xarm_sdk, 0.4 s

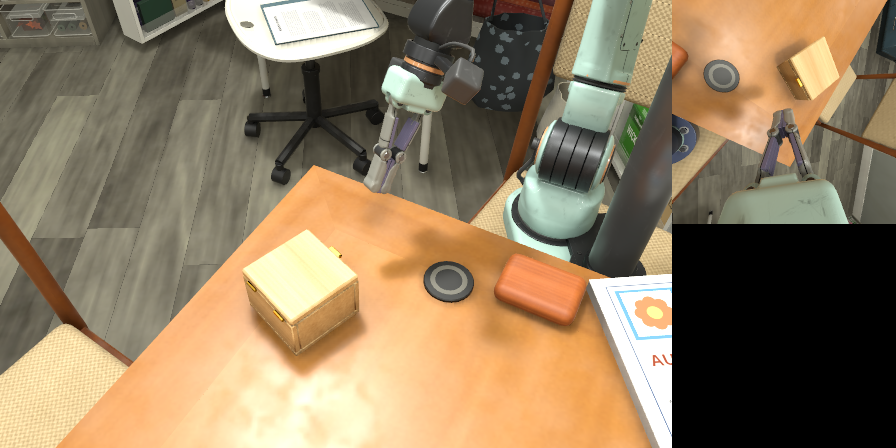R 241 129 844, 36 39 -84, 81 32 50, 0. Camera 262 569 1252, 4 -68 -73, -100 -1 -4
arm.set_servo_cartesian([240.7, 128.6, 843.7, 149.6, -11.7, 118.6])
arm.set_gripper_position(0)

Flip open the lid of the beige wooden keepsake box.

arm.set_servo_cartesian([244.0, 130.0, 822.7, 149.4, -28.1, 105.3])
